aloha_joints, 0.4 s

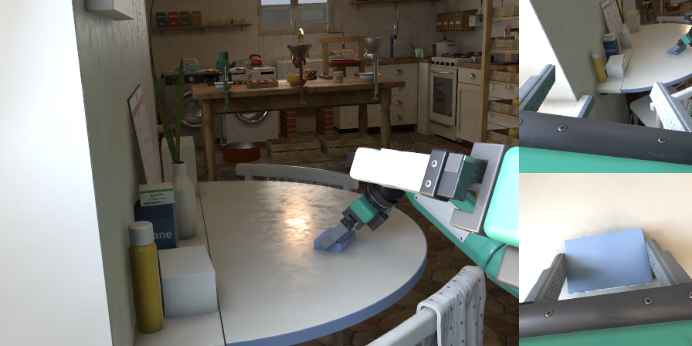R joints 8 5 68 106 18 -75 148, 371 -720 806, 57 -42 -71, -60 -80 0, 88. L joints 23 25 -21 127 79 -53 130, 506 30 1113, 31 -95 -7, -88 -25 -41, 110. Torso joints 658. Camera 676 389 1222, -13 -96 -23, -99 15 -5
[0.393, 0.440, -0.358, 2.216, 1.382, -0.930, 2.272, 1.00, 0.137, 0.091, 1.186, 1.842, 0.315, -1.302, 2.588, 0.80, 0.658]

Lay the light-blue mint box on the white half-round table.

[0.393, 0.440, -0.359, 2.216, 1.382, -0.930, 2.272, 1.00, 0.137, 0.091, 1.186, 1.842, 0.314, -1.303, 2.588, 1.00, 0.658]
